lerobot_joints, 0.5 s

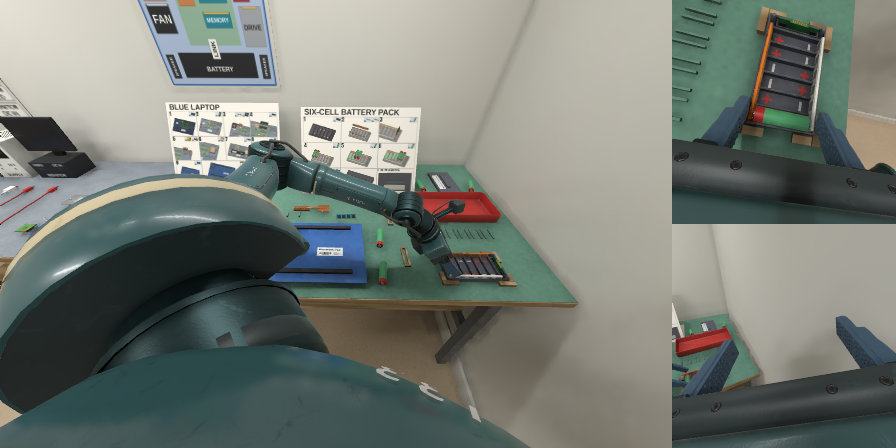R joints 30 126 -13 139 23 -12 -92, 431 -263 435, 93 35 -11, 37 -89 28, 110. L joints 71 58 -91 106 -116 36 19, 530 184 38, 51 -43 -75, -62 -78 2, 74. Torso joints 355. Base. Head 53 42. Camera 79 67 490, 44 59 -67, 80 -60 0
{"right_j1.pos": 30.2, "right_j2.pos": 125.8, "right_j3.pos": -12.6, "right_j4.pos": 139.0, "right_j5.pos": 23.4, "right_j6.pos": -11.8, "right_j7.pos": -91.6, "right_grip.pos": 100, "left_j1.pos": 70.7, "left_j2.pos": 57.8, "left_j3.pos": -91.1, "left_j4.pos": 105.6, "left_j5.pos": -116.1, "left_j6.pos": 35.5, "left_j7.pos": 18.6, "left_grip.pos": 67, "t1.pos": 355.2, "forward.pos": 0.0, "left.pos": 0.0, "turn_left.pos": 0.0, "pan.pos": 53.1, "tilt.pos": 42.3}

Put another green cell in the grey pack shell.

{"right_j1.pos": 30.3, "right_j2.pos": 125.8, "right_j3.pos": -12.6, "right_j4.pos": 139.0, "right_j5.pos": 23.4, "right_j6.pos": -11.8, "right_j7.pos": -91.6, "right_grip.pos": 100, "left_j1.pos": 72.2, "left_j2.pos": 58.8, "left_j3.pos": -90.4, "left_j4.pos": 107.1, "left_j5.pos": -114.2, "left_j6.pos": 37.8, "left_j7.pos": 18.1, "left_grip.pos": 67, "t1.pos": 355.3, "forward.pos": 0.0, "left.pos": 0.0, "turn_left.pos": 0.0, "pan.pos": 52.9, "tilt.pos": 42.3}
